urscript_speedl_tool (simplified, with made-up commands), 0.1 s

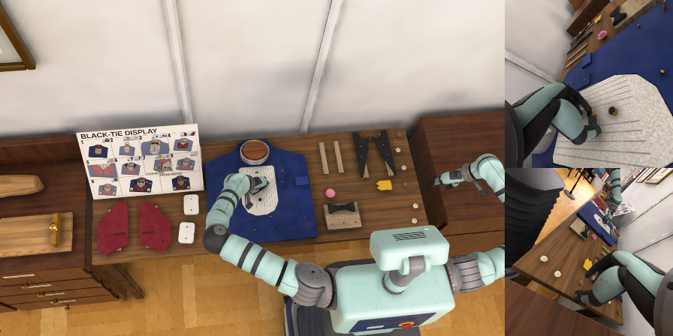R 749 1759 711, 0 100 0, -99 0 10, 17, tips 13 19 104, 13 60 105, 5 36 62. L 88 1877 736, 1 100 0, -81 1 -59, 4, tips 15 -26 90, 15 -48 91, 5 -36 59. Base. Camera 2761, 3 91 40, 100 -3 0

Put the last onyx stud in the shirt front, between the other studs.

right: speedl(in_tool([0.000, 0.000, 0.000, 0.00, 0.00, 0.00]), a=5)
right: rq_move(202)
right: set_thumb([0.000, 0.000, 0.000])
right: set_index([0.000, 0.000, 0.000])
right: set_middle([0.000, 0.000, 0.000])
left: speedl(in_tool([-0.002, 0.004, 0.014, 0.00, 0.00, 0.00]), a=5)
left: rq_move(249)
left: set_thumb([0.000, 0.000, 0.000])
left: set_index([0.000, 0.000, 0.000])
left: set_middle([0.000, 0.000, 0.000])
set_base([0.000, 0.000, 0.00])
